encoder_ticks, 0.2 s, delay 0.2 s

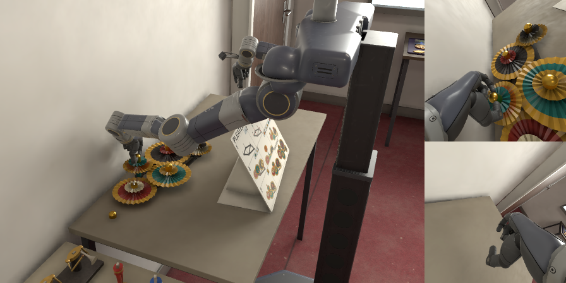R joints 86 59 -85 101 26 -86 67, 437 -479 1001, -1 1 -100, 53 -85 -1, 22, tips 17 21 106, 17 73 107, 7 43 74, -10 40 66, -21 39 60. L joints 7 62 -65 24 93 -58 -71, 634 47 879, -1 -1 -100, -31 95 0, 12, tips 16 -28 107, 18 -65 108, 6 -45 63, -10 -43 56, -22 -42 51. Torso joints 683. Base. Camera -148 1166 1735, 34 -79 -50, -92 -40 0
3024,2720,1083,3201,2349,1067,2812,22,17,21,106,17,73,107,7,43,74,-10,40,66,-21,39,60,2125,2757,1310,2325,3107,1392,1239,12,16,-28,107,18,-65,108,6,-45,63,-10,-43,56,-22,-42,51,683,0,0,2048

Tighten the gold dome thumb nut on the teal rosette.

3025,2721,1084,3203,2351,1065,2812,22,17,21,106,17,73,107,7,44,73,-10,40,66,-21,39,60,2238,2728,1157,2562,2926,1564,1731,21,16,-22,107,17,-72,108,6,-44,68,-10,-42,58,-22,-41,51,682,0,0,2048
